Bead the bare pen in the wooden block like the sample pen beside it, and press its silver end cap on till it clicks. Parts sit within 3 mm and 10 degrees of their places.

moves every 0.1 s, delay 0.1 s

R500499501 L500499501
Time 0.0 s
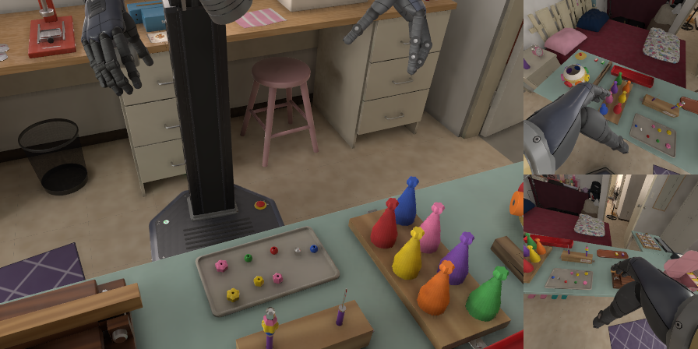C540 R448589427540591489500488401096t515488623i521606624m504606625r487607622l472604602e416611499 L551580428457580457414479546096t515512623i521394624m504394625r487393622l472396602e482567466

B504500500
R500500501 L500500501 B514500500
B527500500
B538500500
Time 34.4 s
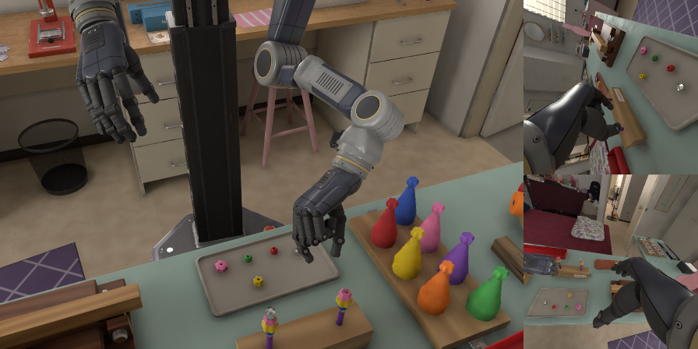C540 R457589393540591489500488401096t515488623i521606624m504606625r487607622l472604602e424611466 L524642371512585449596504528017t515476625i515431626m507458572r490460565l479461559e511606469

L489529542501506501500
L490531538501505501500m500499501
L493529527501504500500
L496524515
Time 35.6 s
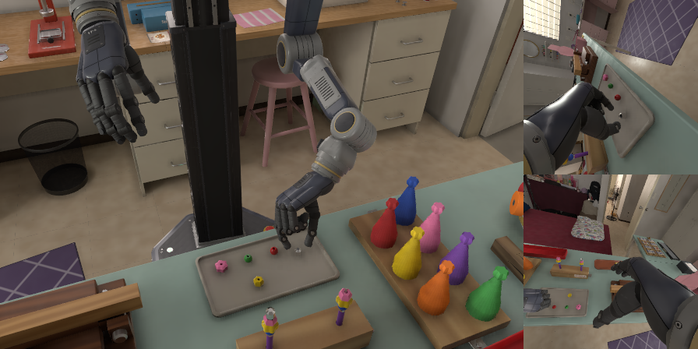C540 R457589393540591489500488401096t515488623i521606624m504606625r487607622l472604602e424610466 L518662393506586450598503518012t515473625i515434626m506457574r490460566l479461559e522610493

L500509501t500495500i501506500
L500508501t500495500i501507500
L500505501t500495500i501506500
Lt500498499i500503499
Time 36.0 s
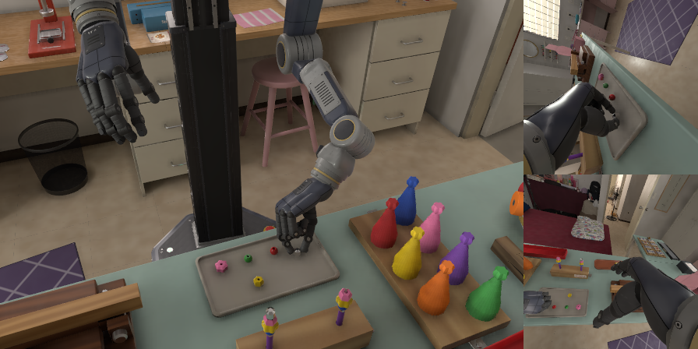C540 R457589393540591489500488401096t515488623i521606624m504606625r487607622l472604602e424610466 L518666393506586450598503517003t515467625i516441626m506457574r490460566l479461559e522610493

Lt501494498i501506498m500500499r500500499l500500499
Lt501490496i501510496m500500497r500500497l500500498
Lt502488496i502512496l501500497
Lm500500497r500500497
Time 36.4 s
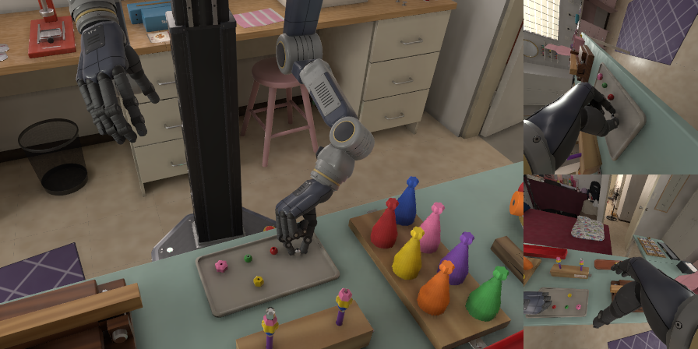C540 R457589393540591489500488401096t515488623i521606624m504606625r487607622l472604602e424610466 L518666393506586450598503518001t515466624i516442626m506456573r490460564l479461558e522610493

Lt501488497i502512496m500500497r500500497l501499497
L500498500m500500497r500500497
L500491498m500500497r500500497l500500498
L502481495t502488496m500500497r500499497l500500498
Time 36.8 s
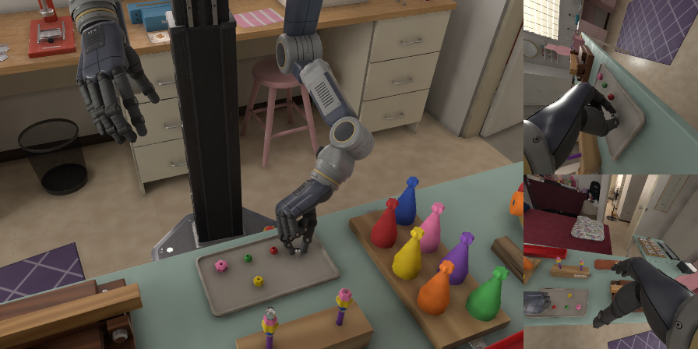C540 R457589393540591489500488401096t515488623i521606624m504606625r487607622l472604602e424610466 L518666393506586450598503517001t515465624i516443626m506456569r490460561l479460555e522610493

L504471487
L506465479500501500500m500500497r500499498l500499498
L508464472
L510466468
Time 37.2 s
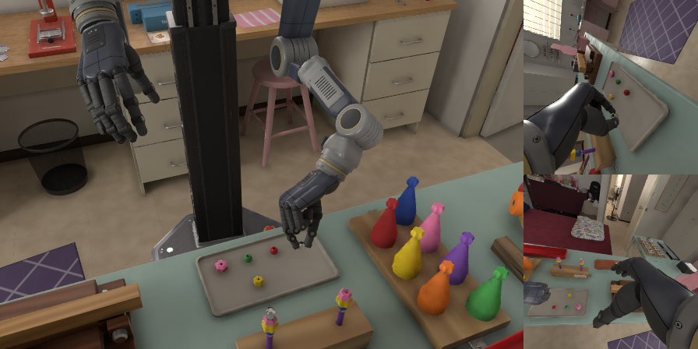C540 R457589393540591489500488401096t515488623i521606624m504606625r487607622l472604602e424610466 L520655388506586450599503517001t515465624i516443626m506456566r490459558l479460553e518610485

L510469466m500499498r499499499l500499499
L511470464500501500500e491483449
L512472462e496479449
L512474461e502477453
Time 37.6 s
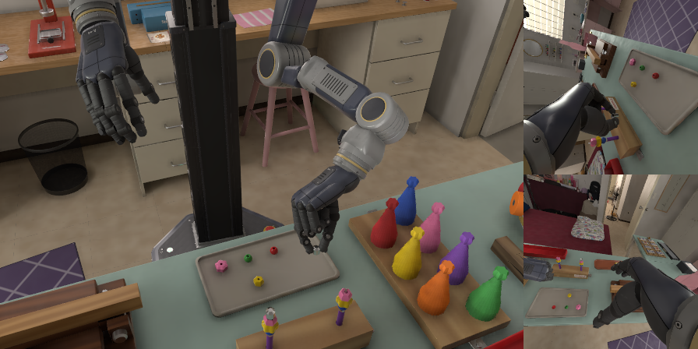C540 R457589393540591489500488401096t515488623i521606624m504606625r487607622l472604602e424611466 L524641372505586450599504516001t515465624i516443626m506455563r490458556l478459551e512604464

L512478461e508476457
L512482463e511475461
L510490469
L507497478499501500500
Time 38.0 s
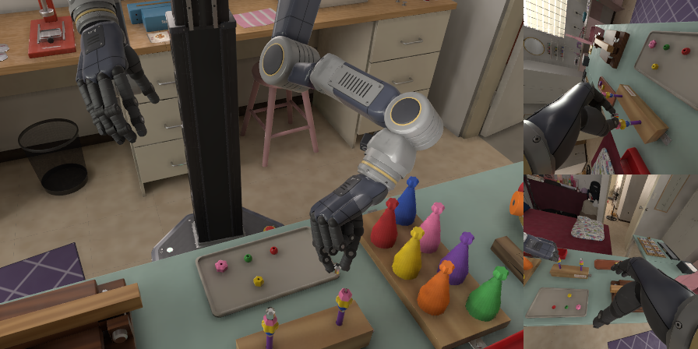C540 R457589393540591489500488401096t515488623i521606624m504606625r487607622l472604602e424610466 L529632355505587450599504515001t515465624i516443626m506455563r490458556l478459551e515594445

L503499490
hold
L499499501
hold
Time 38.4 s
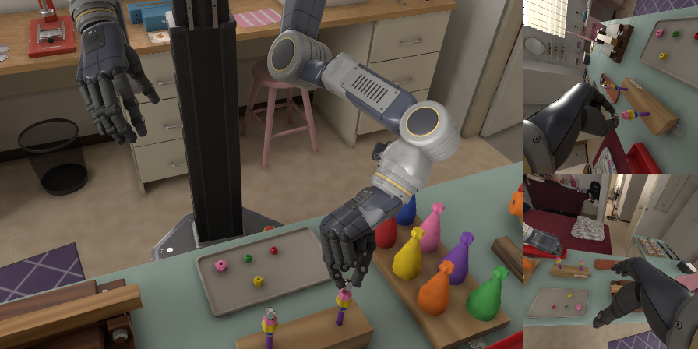C540 R457589393540591489500488401096t515488623i521606624m504606625r487607622l472604602e424610466 L532631348504586450599504515001t515465624i516443626m506455563r490458556l478459551e518590439

hold
L500502502
L500504502
L500504502
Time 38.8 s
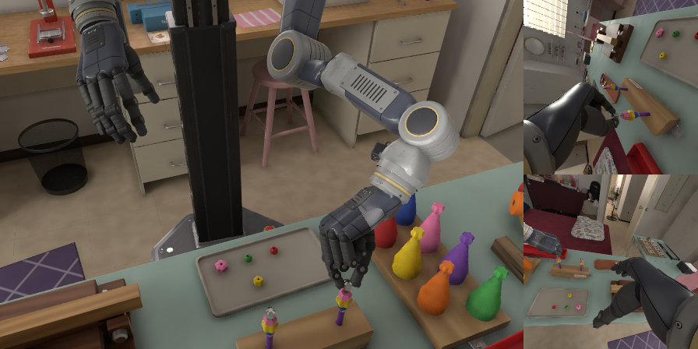C540 R457589393540591489500488401096t515488623i521606624m504606625r487607622l472604602e424610466 L531631349504586449599504515001t515465624i516443626m506455563r490458556l478459551e518590440

L500504502
L500505502
L500504501
L500502501
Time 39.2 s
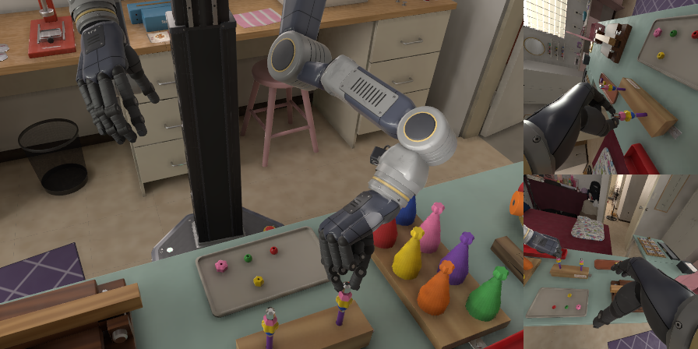C540 R457589393540591489500488401096t515488623i521606624m504606625r487607622l472604602e424610466 L531634349504586449599504514001t515465624i516443626m506455563r490458556l478459551e518590440

hold
hold
Lt501494499i501506498
L500500501t501500500i500501500
Lt500501500i500498500
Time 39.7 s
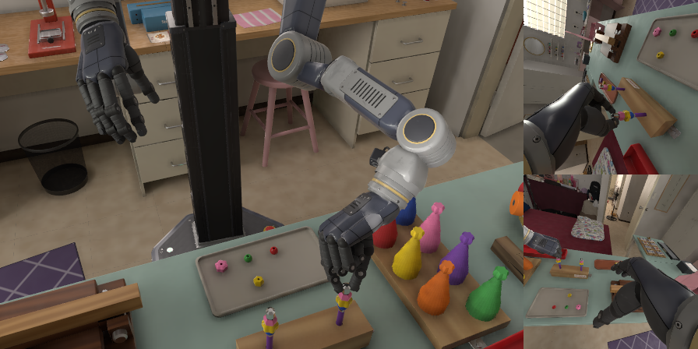C540 R457589393540591489500488401096t515488623i521606624m504606625r487607622l472604602e424610466 L531634349504586449599504515001t515465624i516443626m506455563r490458556l478459551e518590440

L500499501t500502500i500497500
Lt500503500i499496500
Lt500508500i499492500m500500502r500501502l500501501
Lt500508500i499491500m500499504l501503503
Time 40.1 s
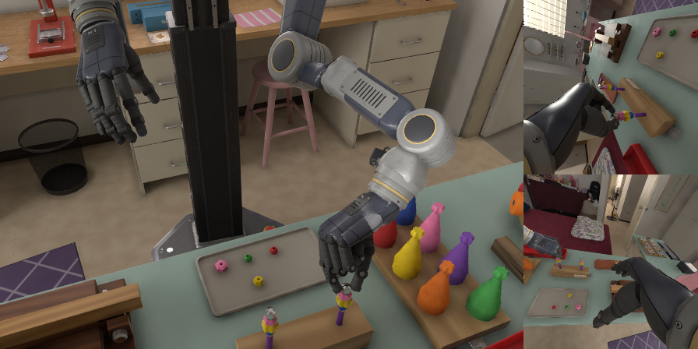C540 R457589393540591489500488401096t515488623i521606624m504606625r487607622l472604602e424610466 L531634349504586450599504515006t515468625i516439626m506455563r490458556l478459551e518590440

Lm500501507r500501506l501501505
Lm500501504r500501504l500501504
Lm500502505l500500502
Lm500501504r500500502l500500502
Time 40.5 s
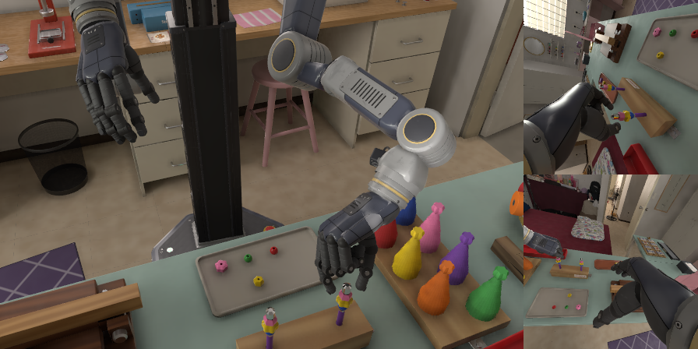C540 R457589393540591489500488401096t515488623i521606624m504606625r487607622l472604602e424610466 L531634349504586449599504515017t515476625i515430626m506456569r490460562l478461556e518590440

Ll501500502
Lm500500502r500500502
Lm500499502r500500502l501500502
Lr500500502
L500499501l500500501
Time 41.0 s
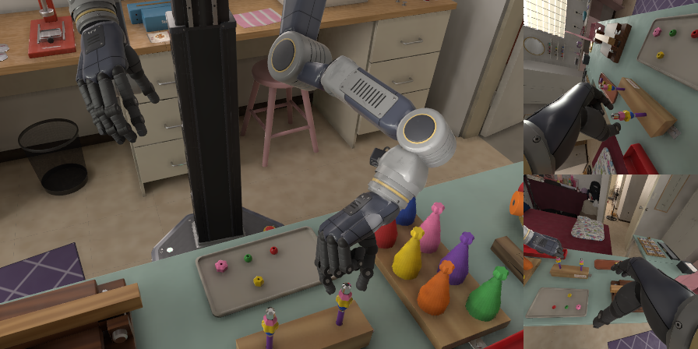C540 R457589393540591489500488401096t515488623i521606624m504606625r487607622l472604602e424610466 L531634349504586449599504515017t515476625i515430626m507457574r490460565l479461559e518590440

L499496500503499498500r500500501
L499492499509499495500
L496490498513499493500
L494490498514498493500
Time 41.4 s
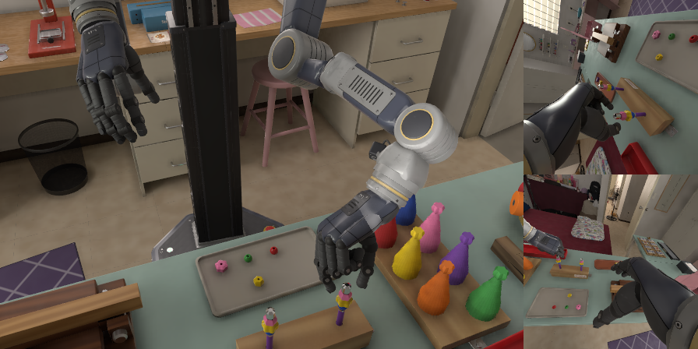C540 R457589393540591489500488401096t515488623i521606624m504606625r487607622l472604602e424610466 L531632349509590457599497516018t515476625i515430626m507456574r490460566l479461559e518589438

L491492497514498492500
L488495496514499492500
L488499497514499493500
L491502498514498493500
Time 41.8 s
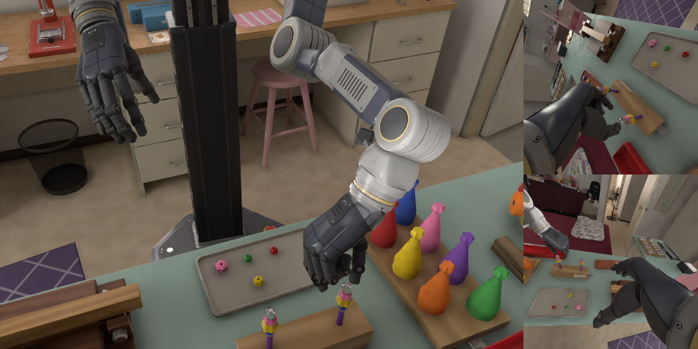C540 R457589393540591489500488401096t515488623i521606624m504606625r487607622l472604602e424610466 L527630347521595478597483515018t515476625i515430626m507456574r490460566l479461559e518581432

L495502499510499494500
L498500500504500497500
hold
hold
